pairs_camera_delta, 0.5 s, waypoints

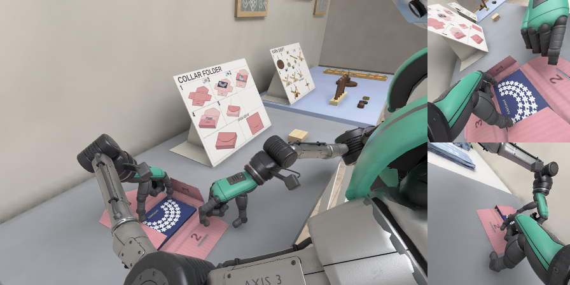R 16 195 610, -21 93 30, -95 -12 -30, 38, tips 15 10 113, 15 82 114, 6 44 74, -10 41 66, -22 39 60. L -144 160 666, 8 91 41, -53 39 -75, 60, tips 15 7 123, 15 -93 126, 7 -43 74, -9 -40 66, -21 -39 60. Base. Camera 1289, 1 -89 -46

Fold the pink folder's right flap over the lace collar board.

R: position x=-14 y=-10 z=-2 rotation rx=+1.2 ry=+3.4 rz=+0.7 grip=+1 thumb thumb_x=+0 thumb_y=+0 thumb_z=+0 index index_x=+0 index_y=+0 index_z=+0 middle middle_x=+0 middle_y=+0 middle_z=+0 ring ring_x=+0 ring_y=+0 ring_z=+0 little little_x=+0 little_y=+0 little_z=+0 | L: position x=+0 y=+4 z=+1 rotation rx=+0.3 ry=+0.1 rz=-0.4 grip=-15 thumb thumb_x=+0 thumb_y=-8 thumb_z=+1 index index_x=+0 index_y=+0 index_z=-1 middle middle_x=+0 middle_y=+0 middle_z=+0 ring ring_x=+0 ring_y=+0 ring_z=+0 little little_x=+0 little_y=+0 little_z=+0 | base forward=+0 left=+0 turn_left=+0.0
